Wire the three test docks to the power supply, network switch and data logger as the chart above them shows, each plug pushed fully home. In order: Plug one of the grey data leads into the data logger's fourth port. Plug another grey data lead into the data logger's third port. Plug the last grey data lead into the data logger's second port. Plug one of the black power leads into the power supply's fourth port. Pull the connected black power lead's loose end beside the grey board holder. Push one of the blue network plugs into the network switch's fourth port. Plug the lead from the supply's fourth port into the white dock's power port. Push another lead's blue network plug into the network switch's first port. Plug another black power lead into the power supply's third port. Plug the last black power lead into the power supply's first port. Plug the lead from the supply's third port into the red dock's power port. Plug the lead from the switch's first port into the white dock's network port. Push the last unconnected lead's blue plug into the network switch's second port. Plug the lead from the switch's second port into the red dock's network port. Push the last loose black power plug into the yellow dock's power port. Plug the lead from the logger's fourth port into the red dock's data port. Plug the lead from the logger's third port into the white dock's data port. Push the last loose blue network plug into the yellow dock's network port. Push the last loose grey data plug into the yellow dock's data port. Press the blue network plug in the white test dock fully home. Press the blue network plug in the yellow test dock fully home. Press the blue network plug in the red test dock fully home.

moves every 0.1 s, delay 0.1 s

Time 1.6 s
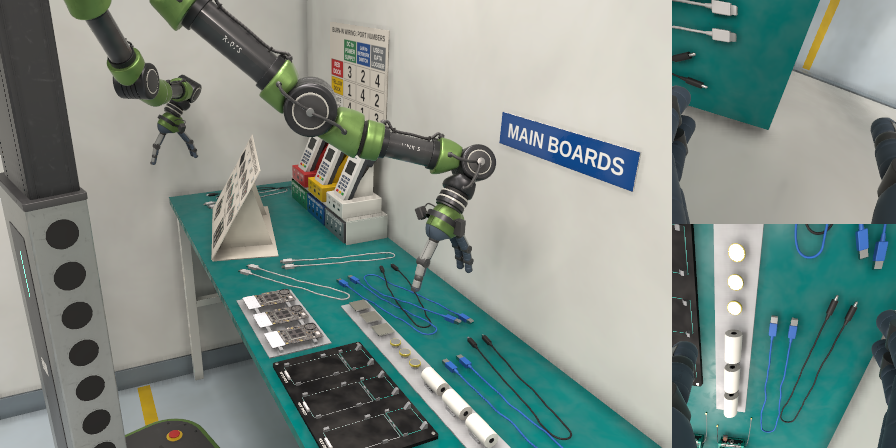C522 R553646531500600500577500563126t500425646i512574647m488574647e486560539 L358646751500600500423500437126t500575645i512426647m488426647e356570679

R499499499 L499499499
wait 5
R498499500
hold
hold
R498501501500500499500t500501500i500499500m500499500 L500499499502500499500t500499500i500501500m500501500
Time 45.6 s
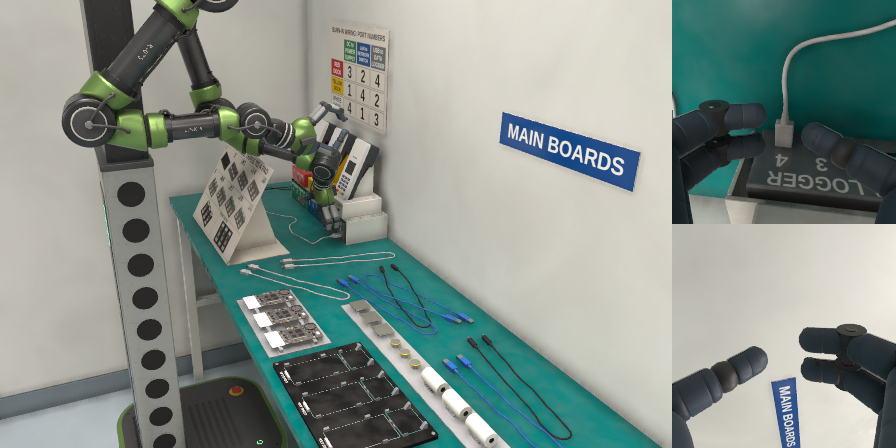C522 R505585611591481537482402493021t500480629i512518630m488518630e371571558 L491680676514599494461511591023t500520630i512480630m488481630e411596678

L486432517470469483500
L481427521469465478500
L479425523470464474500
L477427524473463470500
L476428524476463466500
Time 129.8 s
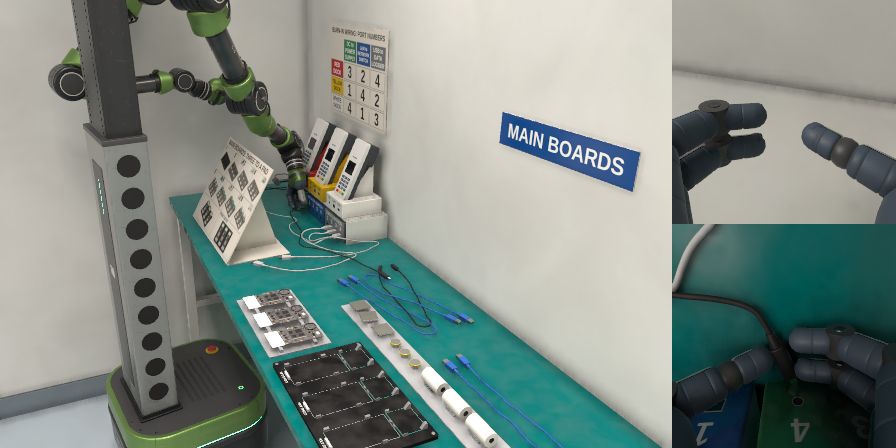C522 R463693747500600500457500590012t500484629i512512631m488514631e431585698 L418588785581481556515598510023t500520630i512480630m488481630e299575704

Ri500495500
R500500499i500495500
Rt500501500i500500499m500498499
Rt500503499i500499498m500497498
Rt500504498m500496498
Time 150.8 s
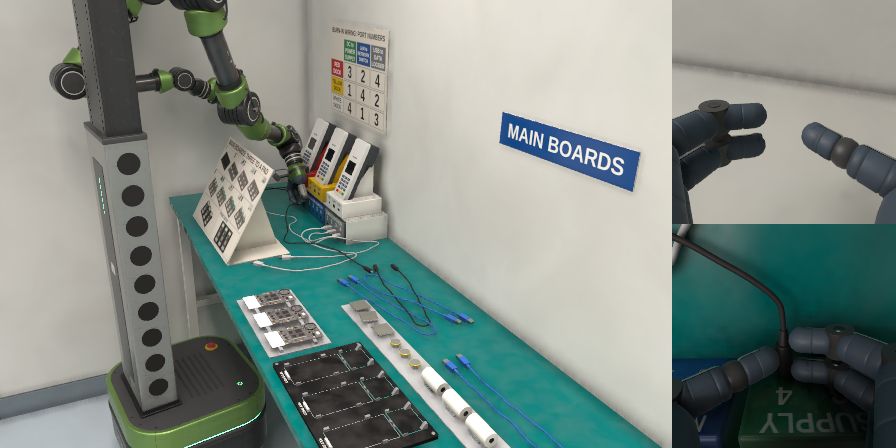C522 R464688749505600502452500588008t500488628i512513631m488512631e426592692 L416588790581481556515598510023t500520630i512480630m488481630e297575709

Rt500495501
Rm500502500
hold
R499498498
R496493497
R491487495
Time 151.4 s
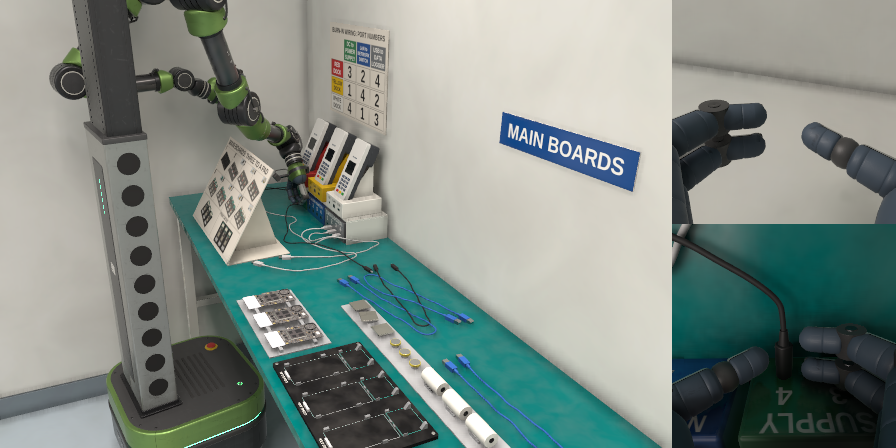C522 R464688749505600502452500588020t500481629i512518631m488519631e426592692 L416588790581481556515598510023t500520630i512480630m488481630e297575709

R485479493
R484480492
R489486494
R495494497
hold
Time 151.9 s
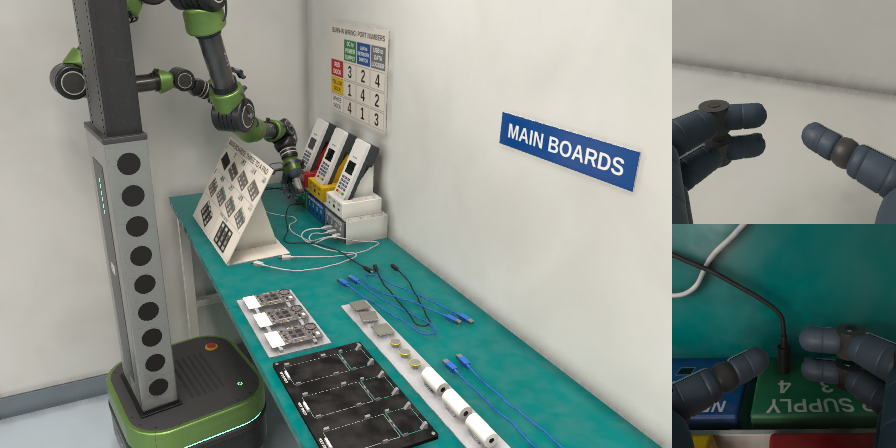C522 R460682748504600502452500588020t500481629i512518631m488519631e422596685 L416588790581481556515598510023t500520630i512480630m488481630e297575709

hold
hold
hold
R501481495508508504500
R502462491517516508500
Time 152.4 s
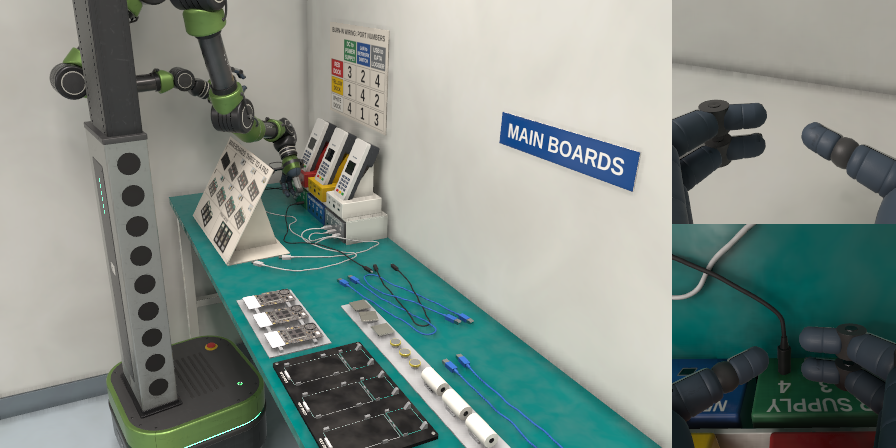C522 R459682747504600502452500588020t500481629i512518631m488519631e422596685 L416588790581481556515598510023t500520630i512480630m488481630e297575709

R505443483528525510500
R506433476535530510500
R507428470539533508500
R507426467541534506500
R507428466542535501500
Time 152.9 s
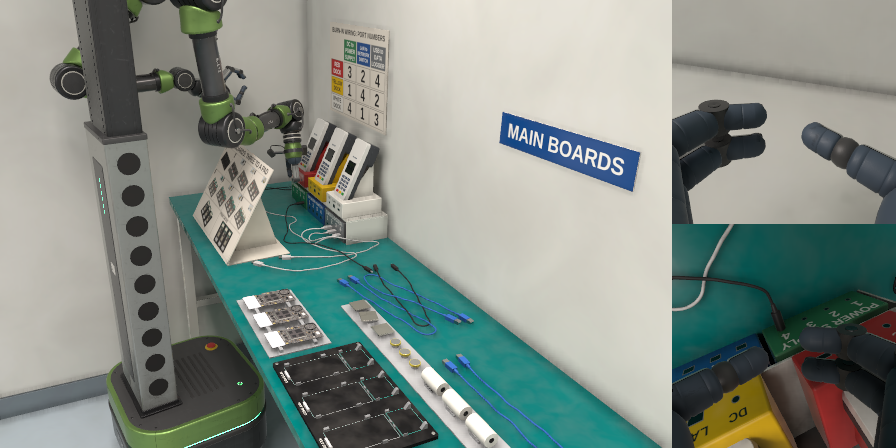C522 R461663743498594533479468592020t500481629i512518631m488519631e416601662 L416588790581481556515598510023t500520630i512480630m488481630e297575709

R507430465543535497500
R507433464542536491500
R508434463541536487500
R508436461539536482500
R510437460538535479500
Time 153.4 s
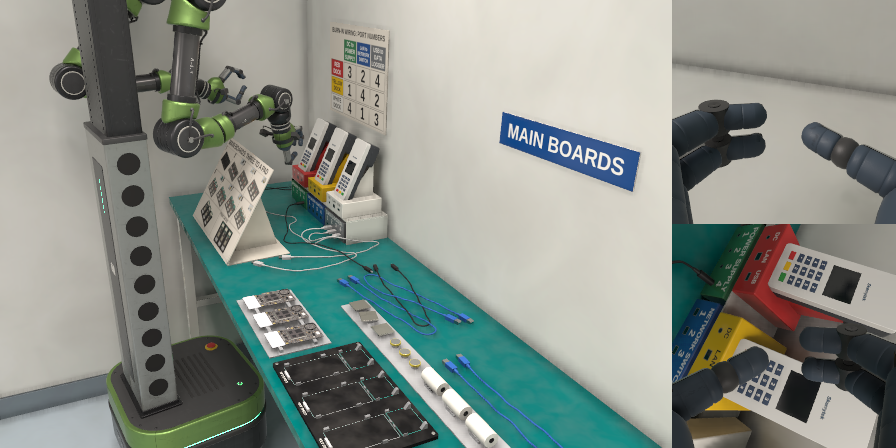C522 R466631728532555577518417552020t500481629i512518631m488519631e392598633 L416588790581481556515598511023t500520630i512480630m488481630e297575709

R510442460534533477500
R511446461529531475500
R511449460525528476500
R513447456521525476500
R514452455516519481500
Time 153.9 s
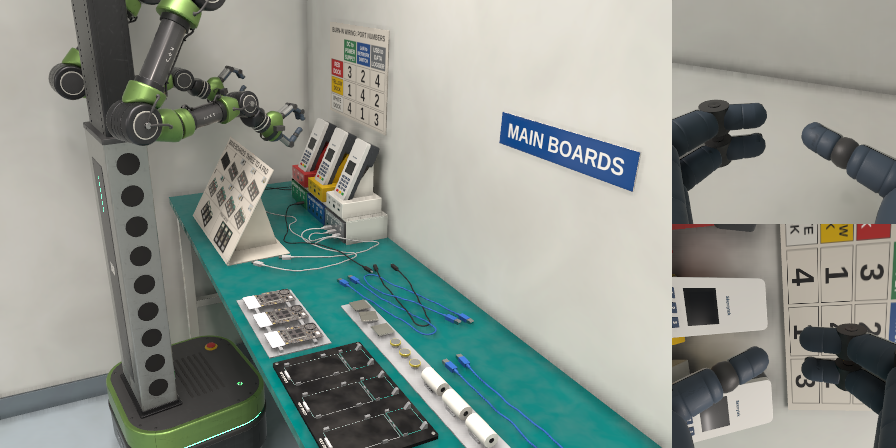C522 R471606712576503565501400503020t500481629i512518631m488519631e377583608 L416588790581481556516598511023t500520630i512480630m488481630e297575709

R513462460
R511473465
R510478470
R507484479501501498500
hold
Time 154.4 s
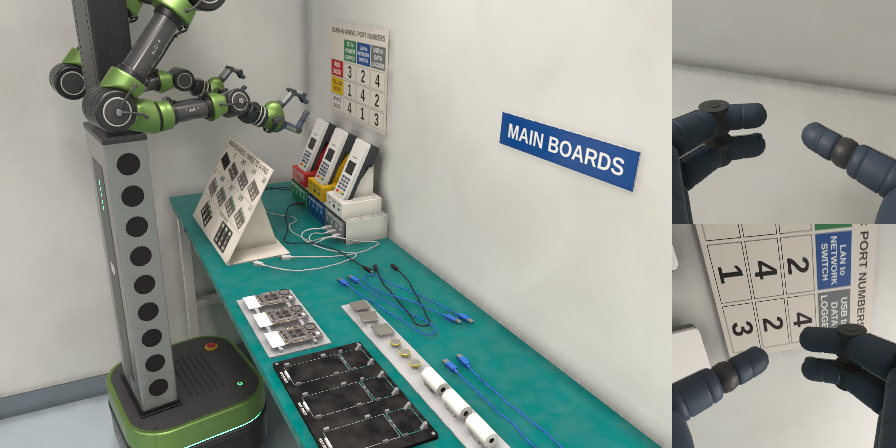C522 R477591695585483550485402491020t500481629i512518631m488519631e360575612 L416588790581481556515598511023t500520630i512480630m488481630e297575709

hold
hold
hold
hold
hold
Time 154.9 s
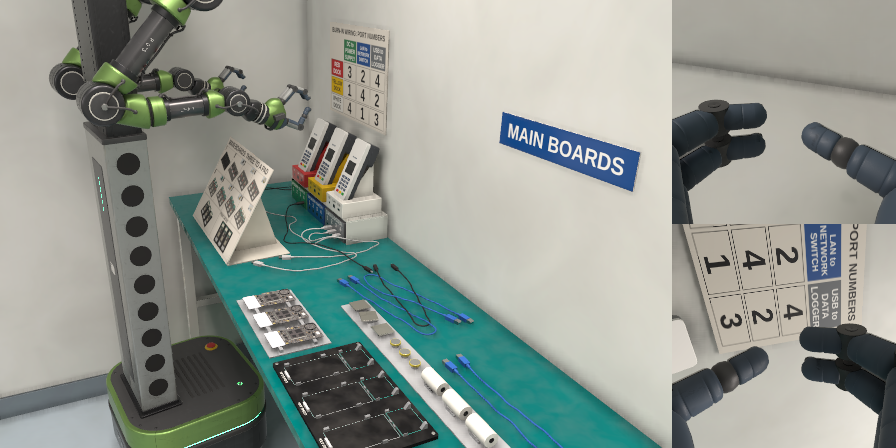C522 R478588692585481550484402490020t500481629i512518631m488519631e354574620 L416588790581481556515598511023t500520630i512480630m488481630e297575709

hold
R500500502
R501500502
hold
hold
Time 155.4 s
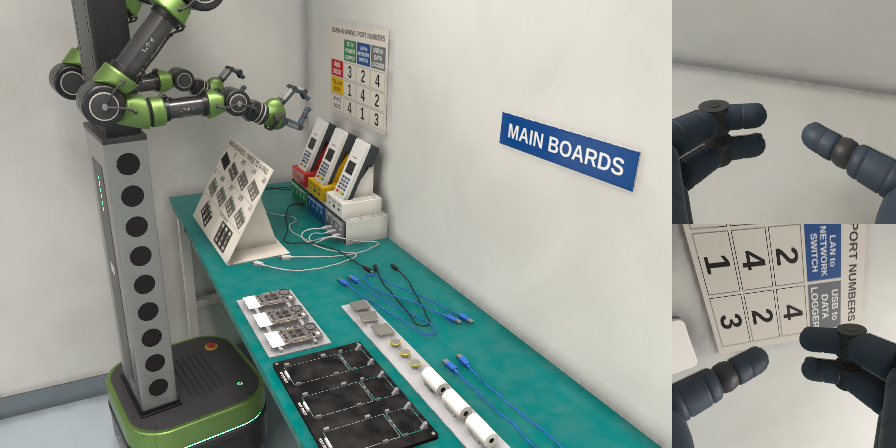C522 R478588692585481550484402490020t500481629i512518631m488519631e354575619 L416588790581481556515598510023t500520630i512480630m488481630e297575709

hold
hold
hold
B500498500
B499493499
B498488499
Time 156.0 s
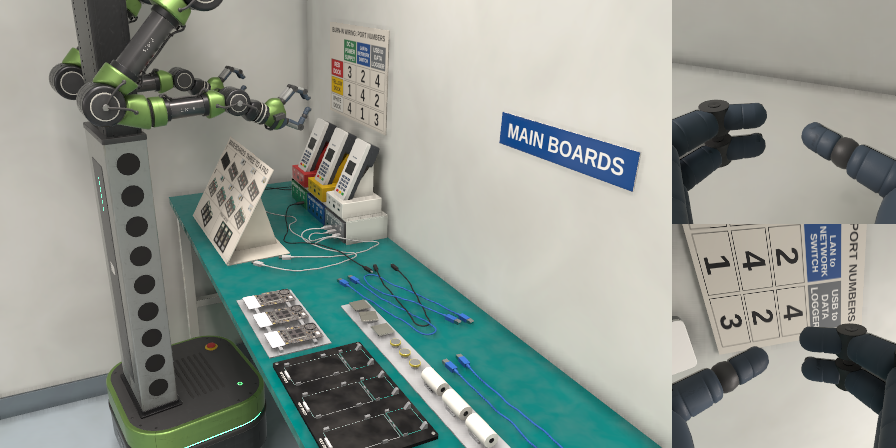C522 R478588692585481550484402490020t500481629i512518631m488519631e355575619 L416588790581481556516598510023t500520630i512480630m488481630e297575709

B498482498
R502501497 B497477498
B497472497
B496468496
B495463496
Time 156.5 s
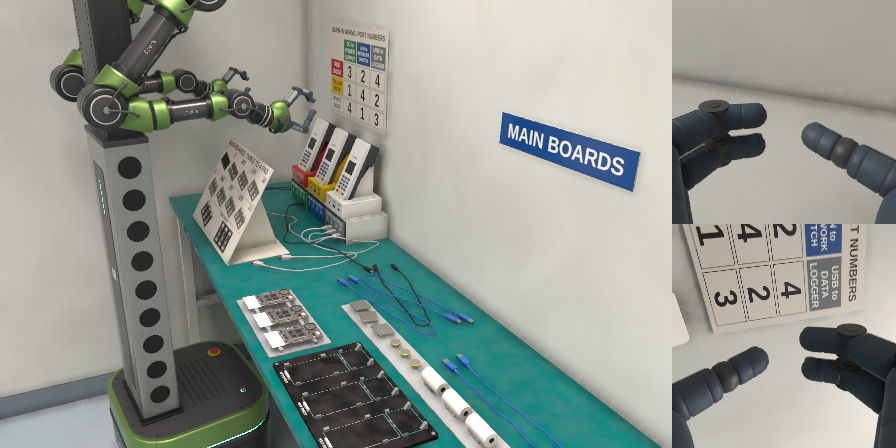C522 R483588681585481549483402490020t500481629i512518631m488519631e358575610 L422588779581481555516598510023t500520630i512480630m488481630e301575701

B494459496
B494454495
B494450494
B493446494
B493443494
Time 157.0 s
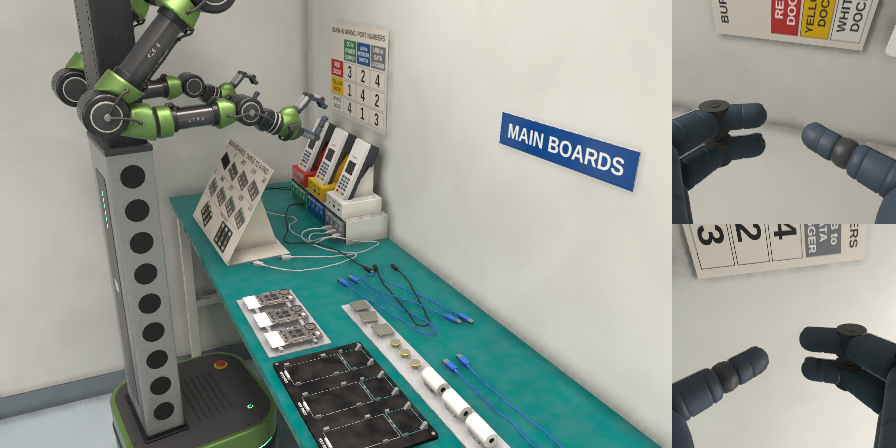C522 R492588659586481547483402491020t500481629i512518631m488519631e366575590 L433588758582481554516598510023t500520630i512480630m488481630e311575682

B492439493
B492436493
B491434493
B491431493
B490429492
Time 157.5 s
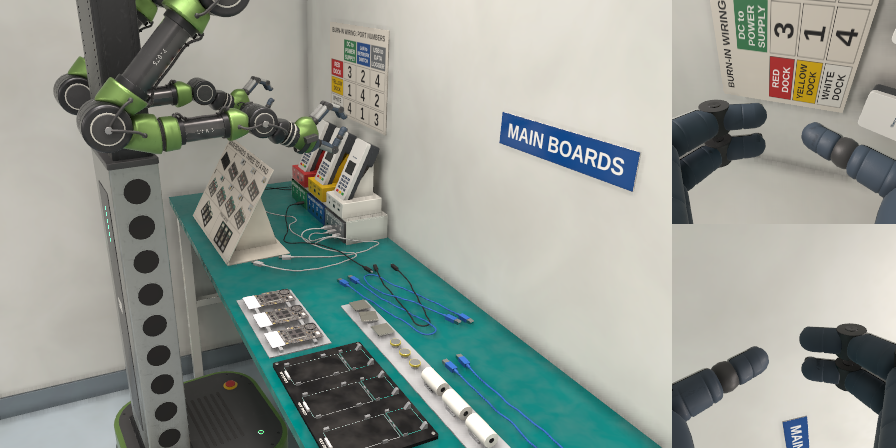C522 R505588626587481545483402491020t500481629i512518631m488519631e377575561 L448588726584481552516598510023t500520630i512480630m488481630e324575655

B490427492
B490427492
B491425492
B490425492
B490424492
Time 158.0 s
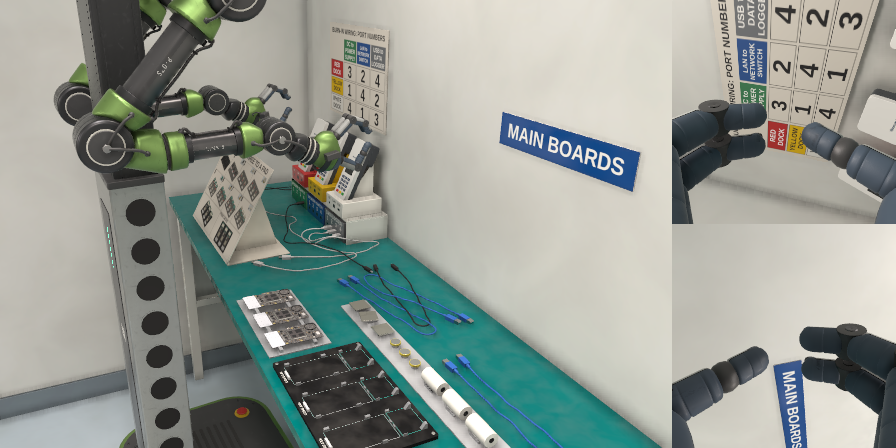C522 R519588587588481543483402491020t500481629i512518631m488519631e389575527 L465588689585481549516598509023t500520630i512480630m488481630e339575622

B490424492
B490424492
B490426492
B490427492
B491429492
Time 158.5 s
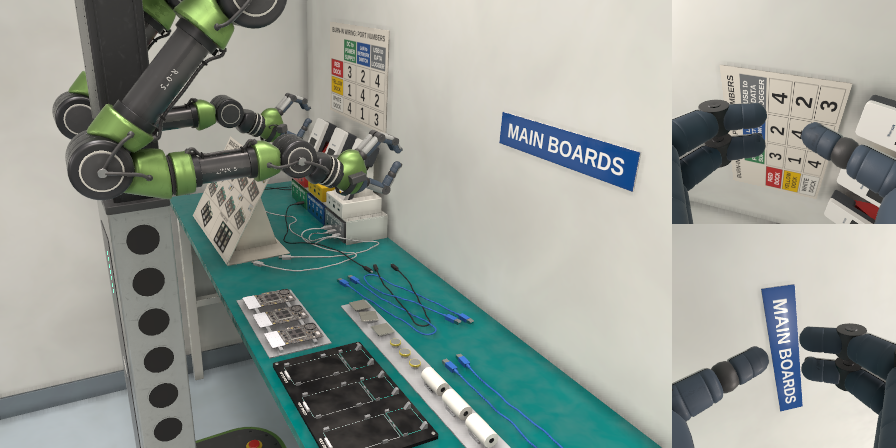C522 R533588547589481540483402492020t500481629i512518631m488519631e401575491 L481588651586481547516598509023t500520630i512480630m488481630e353575587

B491430492
B491433492
B491435493
B492438494
B493441494
